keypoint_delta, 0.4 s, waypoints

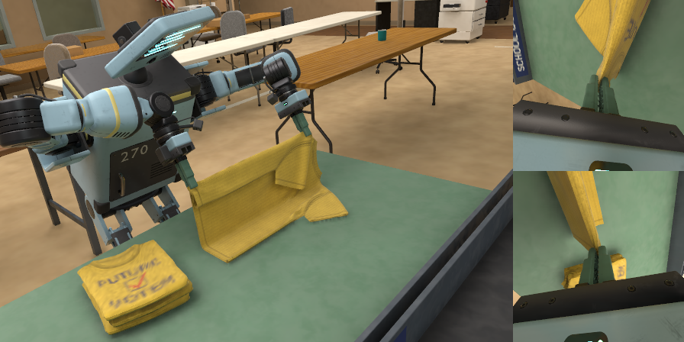R -213 466 998, 34 87 -37, 59 -50 -64, 3. L 106 466 1294, 34 87 -36, -59 49 64, 4. Base. Camera 1453, -4 41 91, 99 10 0

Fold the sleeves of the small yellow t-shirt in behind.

R490516509490506513492509512 L491516510487508514494507507
